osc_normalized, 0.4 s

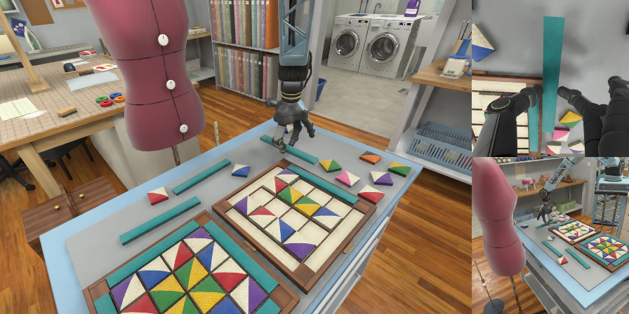R 513 -508 84, -1 -2 -100, -54 -84 3, 26, tips 0 -26 176, 30 111 168, 0 24 178, -30 110 167. Base. Camera 499 240 563, 22 -78 -58, -97 -24 -5

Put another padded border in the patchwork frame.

[0.074, 0.534, 0.007, -0.037, 0.022, 0.001, 0.85, 0.000, 0.000, 0.000, 0.000, 0.000, 0.000, 0.000, 0.000, 0.000, 0.000, 0.000, 0.000, 0.000, 0.000, 0.000]
